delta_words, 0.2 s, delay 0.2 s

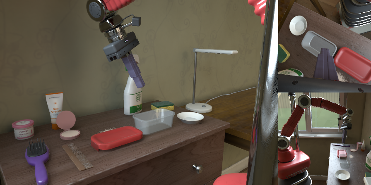R 3 160 798, 41 90 11, -47 32 -82, 0. Camera 349, 0 23 97, 100 1 0

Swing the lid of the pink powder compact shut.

R left 99 down 23 away 2 tipaway 5 cw 8 tipleft 16
